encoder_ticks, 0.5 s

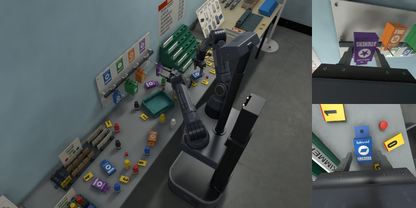R joints 16 32 -31 101 2 37 73, 374 -474 64, 0 0 -100, -90 43 0, 64. L joints -43 93 15 64 39 -100 136, 564 -199 183, 95 21 24, -20 98 -5, 55. Torso joints 512. Base. Camera -203 1014 1533, 35 -53 -77, -83 -56 0
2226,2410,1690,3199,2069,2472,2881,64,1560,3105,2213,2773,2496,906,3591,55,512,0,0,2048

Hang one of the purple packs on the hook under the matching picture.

2262,2446,1721,3198,2072,2431,2880,64,1573,3111,2202,2735,2485,943,3574,50,511,0,0,2048
